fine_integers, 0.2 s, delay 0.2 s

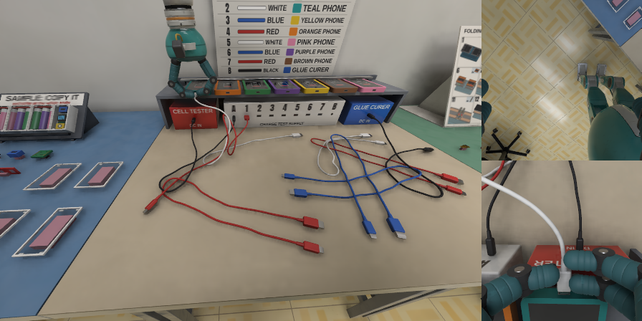R 570 -301 112, 0 -3 -100, 64 77 -3, 5, tips 0 -10 128, 12 10 130, -12 13 131. L 345 331 490, 0 0 -100, 0 -100 0, 126, tips 0 75 145, 12 -74 147, -12 -74 147. Base. Head -46 39. Camera 167 -61 254, 54 -56 -63, -72 -70 0
56961,-30093,11174,10635,29443,-520,478,0,-1049,12818,1152,967,13017,-1152,1312,13082,34464,33134,49047,-31407,-1,-13,12610,0,7515,14544,1151,-7408,14653,-1152,-7407,14654,0,0,0,-8005,6823

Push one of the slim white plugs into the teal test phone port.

57708,-30813,11159,10663,29385,-535,0,0,336,11835,1152,-101,12301,-1152,-185,12239,34599,33053,49032,-31402,-1,4,12610,0,7515,14544,1152,-7408,14653,-1152,-7407,14654,28,-13,2,-7982,6823
